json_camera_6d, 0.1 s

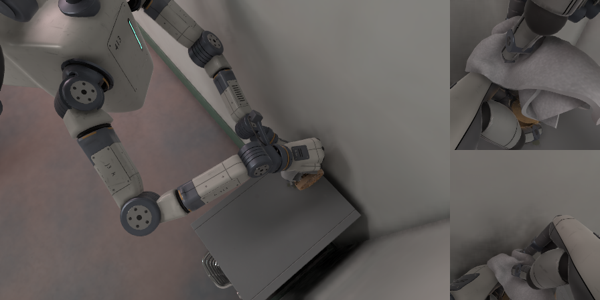R 221 10 778, 33 16 93, 92 -27 -28, 0, tips 18 36 125, 16 55 126, 6 45 63, -10 43 56, -22 42 51. L 222 85 860, 29 91 28, -96 30 3, 21, tips 18 -22 124, 15 -72 125, 6 -45 63, -10 -43 56, -22 -41 51. Camera 855, -7 -39 -92
{"right": {"position": [0.221, 0.010, 0.778], "rotation": [-0.203, -0.949, 0.240, 0.922, -0.267, -0.280], "gripper": 0.000, "thumb": [0.018, 0.036, 0.125], "index": [0.016, 0.055, 0.126], "middle": [0.006, 0.045, 0.063], "ring": [-0.010, 0.043, 0.056], "little": [-0.022, 0.042, 0.051]}, "left": {"position": [0.222, 0.085, 0.860], "rotation": [0.057, 0.278, -0.959, -0.955, 0.295, 0.028], "gripper": 0.021, "thumb": [0.018, -0.022, 0.124], "index": [0.015, -0.072, 0.125], "middle": [0.006, -0.045, 0.063], "ring": [-0.010, -0.043, 0.056], "little": [-0.022, -0.041, 0.051]}}

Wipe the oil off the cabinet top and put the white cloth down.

{"right": {"position": [0.221, 0.011, 0.778], "rotation": [-0.204, -0.949, 0.240, 0.922, -0.269, -0.279], "gripper": 0.000, "thumb": [0.020, 0.079, 0.102], "index": [0.025, 0.013, 0.100], "middle": [0.006, 0.045, 0.063], "ring": [-0.011, 0.043, 0.056], "little": [-0.022, 0.042, 0.051]}, "left": {"position": [0.222, 0.086, 0.863], "rotation": [0.062, 0.281, -0.958, -0.956, 0.294, 0.024], "gripper": 0.006, "thumb": [0.019, -0.056, 0.112], "index": [0.020, -0.039, 0.113], "middle": [0.006, -0.045, 0.063], "ring": [-0.011, -0.043, 0.055], "little": [-0.021, -0.041, 0.052]}}
